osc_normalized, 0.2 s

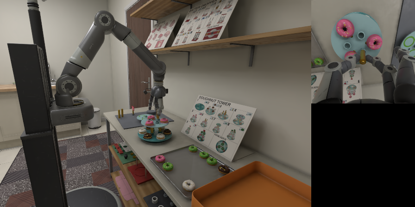R 566 -79 934, 0 4 -100, 19 98 4, 13, tips 0 -20 175, 30 95 176, 0 16 177, -30 95 176. Base. Camera 52 -991 1246, 46 85 -24, 88 -48 0

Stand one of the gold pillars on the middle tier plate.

[0.000, 0.000, 0.000, 0.000, 0.000, 0.000, 1.00, 0.000, 0.000, 0.000, 0.000, 0.000, 0.000, 0.000, 0.006, 0.005, 0.000, 0.000, 0.000, 0.000, 0.000, 0.000]
